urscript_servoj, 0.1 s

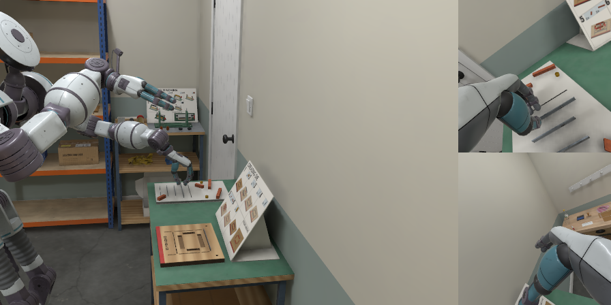R joints 104 54 -60 129 -147 102 -36, 702 -213 1435, 83 35 -43, 39 -92 2, 119, tips 21 -14 152, 30 130 154, 6 130 155. L joints 36 61 -29 106 36 -63 46, 676 448 879, 1 0 -100, -98 -21 -1, 13, tips 22 -41 153, 34 -74 155, 9 -74 154. Torso joints 521. Base. Camera 956 -1736 1729, -2 95 -30, 100 3 3
servoj([1.8181, 0.9356, -1.0555, 2.2584, -2.5636, 1.7826, -0.6356]) # right
rq_move(0) # right
set_thumb([0.021, -0.014, 0.152]) # right
set_index([0.030, 0.130, 0.154]) # right
set_middle([0.006, 0.130, 0.155]) # right
servoj([0.6319, 1.0665, -0.5092, 1.8483, 0.6290, -1.1006, 0.8060]) # left
rq_move(228) # left
set_thumb([0.022, -0.041, 0.153]) # left
set_index([0.034, -0.074, 0.155]) # left
set_middle([0.009, -0.074, 0.154]) # left
set_torso([0.521])
set_base([0.000, 0.000, 0.0000])

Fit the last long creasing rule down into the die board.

servoj([0.6343, 1.0578, -0.5127, 1.8487, 0.6204, -1.1056, 0.8092]) # left
set_base([0.000, 0.000, -0.0002])
